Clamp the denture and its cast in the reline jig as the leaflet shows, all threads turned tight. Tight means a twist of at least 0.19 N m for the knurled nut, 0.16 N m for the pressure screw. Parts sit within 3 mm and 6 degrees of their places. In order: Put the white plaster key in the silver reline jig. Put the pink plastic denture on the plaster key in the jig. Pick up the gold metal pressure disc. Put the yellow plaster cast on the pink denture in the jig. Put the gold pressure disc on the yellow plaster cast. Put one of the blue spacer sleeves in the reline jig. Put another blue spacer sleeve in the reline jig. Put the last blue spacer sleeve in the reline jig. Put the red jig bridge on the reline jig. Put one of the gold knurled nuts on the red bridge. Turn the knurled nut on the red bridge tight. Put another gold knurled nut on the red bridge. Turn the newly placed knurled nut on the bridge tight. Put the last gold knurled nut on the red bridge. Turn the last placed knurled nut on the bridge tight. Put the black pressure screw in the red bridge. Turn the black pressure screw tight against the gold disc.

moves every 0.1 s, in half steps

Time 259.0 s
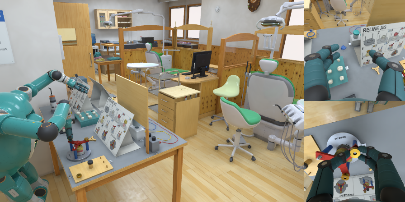C520 R365676556499600500471500596016t500483645i512517646m488515646e371623482 L373622647580557516524495403073t500546645i512455647m488456647e287604700

R496500501502610502500
R496500501502610500500
R496500501502610500500
R496500503502610502500
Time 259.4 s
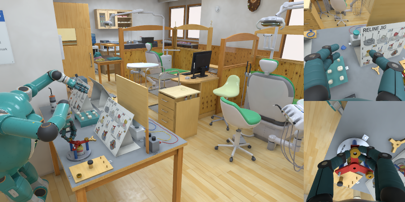C520 R365676556500600500550500587016t500483645i512517646m488516646e371623481 L373622647580557516523495403073t500546645i512455647m488456647e287604700

R496500503502610502500
R496500503502610500500e500494502
R496500503502610500500
R497500505502610500500
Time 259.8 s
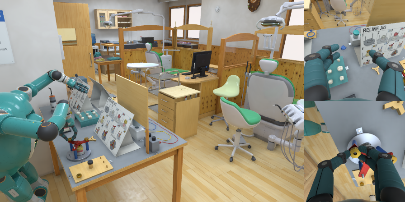C520 R364676556500600500598500522016t500483645i512518646m488516646e371623482 L373622647580557516523495403073t500546645i512455647m488456647e287604700

R497500505502610502500
R499498504502608500500
R499500504502610500500e500494502
R499500504502610500500
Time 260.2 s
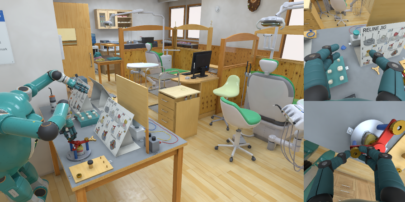C520 R364676556500600500588500453016t500483645i512518646m488516646e371623482 L373622647580557516523495403073t500546645i512455647m488456647e287604700

R501498504502610500500
R501500504502602500500
R500500502502564500500
R500498502502524500500
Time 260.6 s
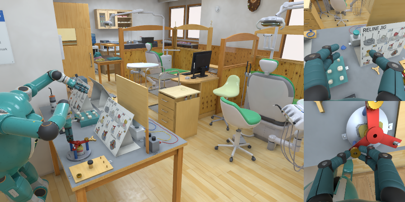C520 R364676557501600500539499408016t500483645i512518646m488516646e371623483 L373622647580557516523495403073t500546645i512455647m488456647e287604700

hold
hold
R498500502500498500500t500509497i500491497m500493498
R498500502500488500500t500503499i500497499m500497499
R498500500500450500500t500499500i500501500m500501500
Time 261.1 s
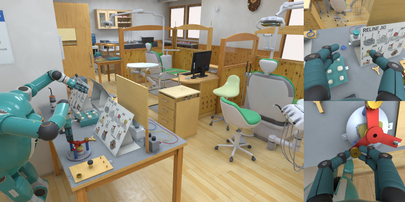C520 R364676557501600500538500407017t500483645i512518646m488516647e371623483 L373622647580557516523495403073t500546645i512455647m488456647e287604700

R500500500498410500500t500498500i500502500m500502500
R500500500498390500500t500496500i500503500m500503500
R500500498498386500500t500496500i500503500m500504500
R502500498500386498500i500502500
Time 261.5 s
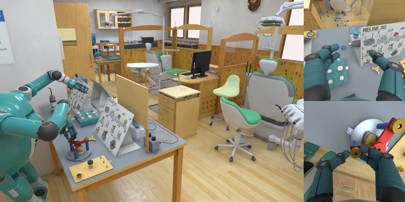C520 R364676556500600500591500460024t500480645i512522646m488520647e371623482 L373622647580557516523495403073t500546645i512455647m488456647e287604700

R502500498498388498500i500499500
R500500498498388500500t500499500i500499500m500502500e500494498
R500500498498386500500t500499500m500501500
R502500498498386500500t500498500i500501500
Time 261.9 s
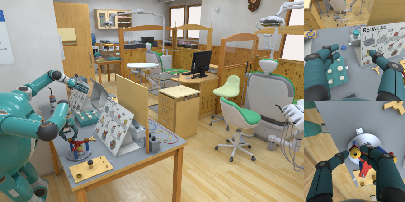C520 R364676556500600501591500541027t500478645i512522646m488522647e371623482 L373622647580557516524495403073t500546645i512455647m488456647e287604700

R502498500498388498500
R502500500498388498500
R502500500498386500500
R502500500498388500500
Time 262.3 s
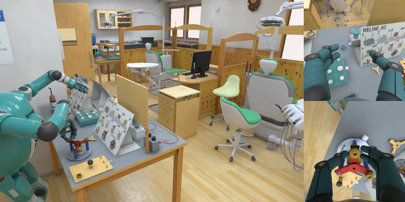C520 R365676556500600500530500596029t500476645i512523646m488522647e371623482 L373622647580557516523495403073t500546645i512455647m488456647e287604700

R502500500498388500500
R502500500498388500500
R502500502498388498500
R502500502498388498500
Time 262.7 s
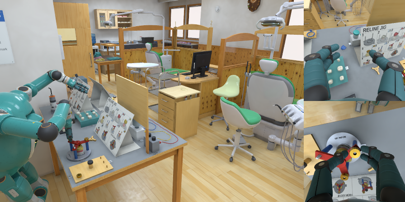C520 R365676556499600500449500586029t500476645i512523646m488522647e371624482 L373622647580557516523495403073t500546645i512455647m488456647e287604700

R500500502498386500500
R500500502498388500500
R500500502498388500500
R500500502498386500500e500494502
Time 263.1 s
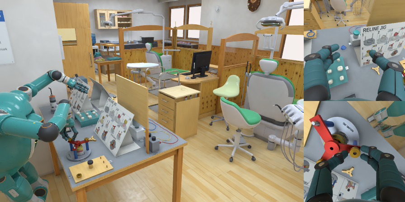C520 R365676556499600499402500519029t500476645i512523646m488522647e371624483 L373622647580557516524495403073t500546645i512455647m488456647e287604700

R500500502498386498500
R500498502500388498500
R498500500498388500500
R498500500498388500500
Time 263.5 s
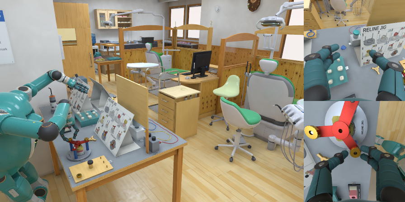C520 R365675557500600499420500439029t500476645i512523646m488522647e371624483 L373622647580557516523495403073t500546645i512455647m488456647e287604700

R498500502498394500500
R498500500500434500500
R500500500500476500500
hold
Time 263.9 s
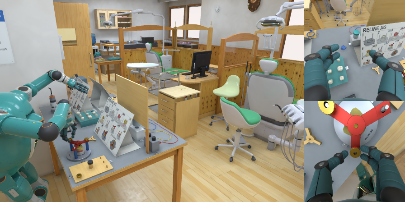C520 R365675557500600500460500408029t500476645i512523646m488522647e371624483 L373622647580557516523495403073t500546645i512455647m488456647e287604700

hold
R500500500500502500500t500504500i500496500m500495500
R500500500500506500500t500511500i500489500m500494500
R500500500500512500500i500490500
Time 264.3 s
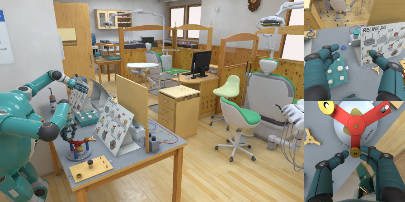C520 R365675557500600500458500409022t500480645i512520647m488520647e371624483 L373622647580557516523495403073t500546645i512455647m488456647e287604700

R500500500500522500500t500504500i500495500m500494500
R500500500502556500500t500502498i500498498m500496498
R502502500502592500500t500507496i500494497m500492497
R502500500502608500500t500512495i500491496m500490496e502496500
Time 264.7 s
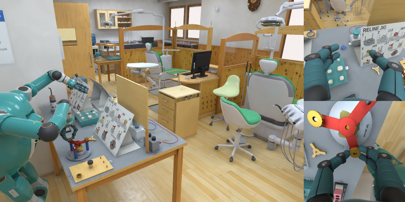C520 R365676556500600500426500433017t500482645i512517646m488517647e371624483 L373622647580557516523495403073t500546645i512455647m488456647e287604700

R500500500502610500500t500512495
R500500498502610500500i500490497m500490497
R500498498502610502500m500491497
R500498498502612502500i500491497
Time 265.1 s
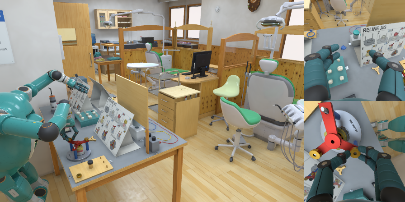C520 R365676556500600500400500509016t500483645i512516646m488516646e371624482 L373622647580557516524495403073t500546645i512455647m488456647e287604700

R500500500502612500500t500510497i500493498m500493498e498494498
R498500500502612500500t500509497i500494498m500494498
R498498498502612502500t500510496i500493497m500493497
R498500498502612502500t500512495i500492497m500492497
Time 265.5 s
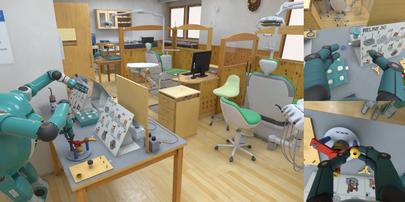C520 R365676556499600500440500580016t500482645i512516646m488516646e371624482 L373622647580557516523495403073t500546645i512455647m488456647e287604700

R498500500502610500500t500513495
R498500500502610500500e502494500
R496500501502612502500
R496500501502612502500
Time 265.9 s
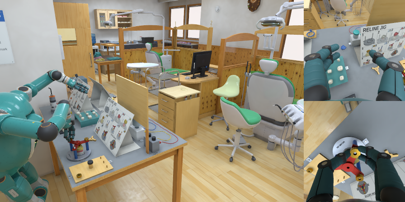C520 R365676556500600500508500600016t500483645i512516646m488516646e371623481 L373622647580557516524495403073t500546645i512455647m488456647e287604700

R498498502502612500500
R496500503502612500500
R496500503502612500500
R498500502502610502500e500494500
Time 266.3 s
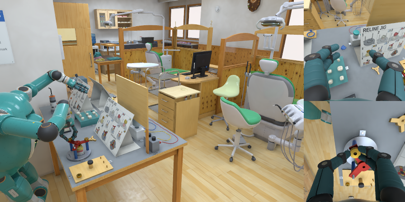C520 R364676556500600500585500552016t500483645i512516646m488516646e371624482 L373622647580557516524495403073t500546645i512455647m488456647e287604700

R499500504502610502500
R499498504502612500500
R501500504502612500500
R501500504502612500500
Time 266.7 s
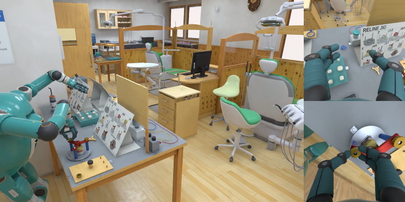C520 R364676556500600500596500473016t500484645i512517646m488517646e371623482 L373622647580557516524495403073t500546645i512455647m488456647e287604700

R500500502502612500500
R500500502502612500500e500494502
R502500502502604500500
R502500502502566500500t500511496i500490497m500491497
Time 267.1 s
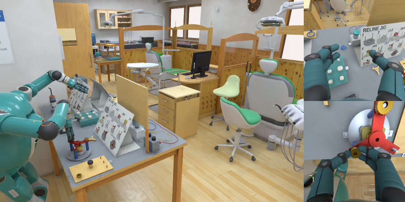C520 R365676557501600500547500411016t500484645i512517646m488517646e371622483 L373622647580557516523495403073t500546645i512455647m488456647e287604700

Rt500509496i500492497m500492497
Rt500507497i500493498m500494498
R500500500500500500500
hold
Rt500506498i500494498m500495498
R500500500500498500500t500502499i500498499m500498499
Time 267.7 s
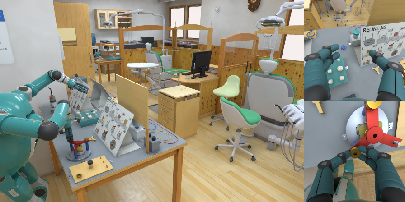C520 R365676557501600500537500407016t500483645i512517646m488517646e371622482 L373622647580557516523495403073t500546645i512455647m488456647e287604700

R500500500500488500500t500499500i500501500m500501500
R500500500498448500500t500498500i500502500m500502500
R500500500498406500500t500497500i500503500m500504500
R500500498498386500500t500496500i500504500m500504500
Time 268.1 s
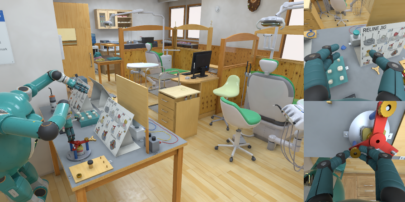C520 R364676557500600500568500427021t500481645i512519647m488520647e371623483 L373622647580557516523495403073t500546645i512455647m488456647e287604700

R500500498498382500500
R500500498498380498500m500502500
R500500498498380498500t500499500
R500500498498380500500t500499500
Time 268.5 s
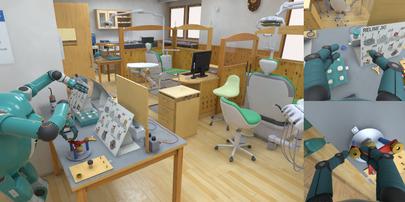C520 R364676556501600500600499507027t500478645i512522647m488522647e371623482 L373622647580557516523495403073t500546645i512455647m488456647e287604700

R500500498498380500500
R502500498498382500500
R502500498498382500500e500494498
R502500498498380500500
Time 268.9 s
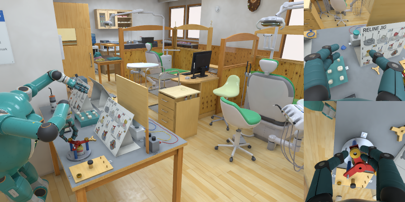C520 R365676556499600500557500582028t500477645i512522647m488522647e371623481 L373622647580557516523495403073t500546645i512455647m488456647e287604700

R502498500498380498500
R504498501498382498500
R502500502498382500500
R502500500498380500500
